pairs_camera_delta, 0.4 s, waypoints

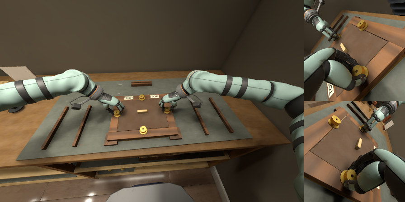R 76 41 513, -2 66 75, -99 -9 6, 19, tips 12 22 104, 19 54 105, 4 54 104. L -177 53 497, -1 66 75, -100 2 -3, 18, tips 20 -28 103, 20 -61 106, 4 -56 105. Base. Camera 462, 2 -66 -75

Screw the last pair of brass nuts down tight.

R: position x=-26 y=-4 z=+3 rotation rx=+0.1 ry=+0.1 rz=+0.2 grip=-15 thumb thumb_x=+4 thumb_y=+33 thumb_z=-15 index index_x=-1 index_y=-16 index_z=-6 middle middle_x=+1 middle_y=-10 middle_z=-4 | L: position x=-28 y=-4 z=+3 rotation rx=-0.3 ry=+2.8 rz=+3.7 grip=-17 thumb thumb_x=-3 thumb_y=-26 thumb_z=-12 index index_x=-2 index_y=+23 index_z=-7 middle middle_x=+1 middle_y=+16 middle_z=-7 | base forward=+0 left=+0 turn_left=+0.0
